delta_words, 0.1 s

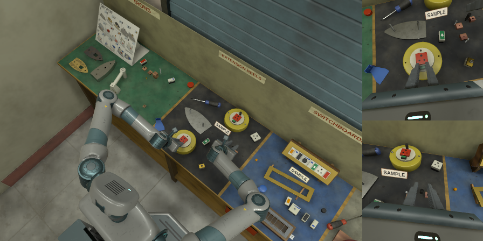R 209 1593 700, 46 72 51, 74 0 -67, 32. L -103 1593 723, 36 87 34, 69 0 -72, 21. Camera 1657, -5 88 48, 100 6 0

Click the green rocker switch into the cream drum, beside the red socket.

R right 0 L down 1 tipaway 0 open 15
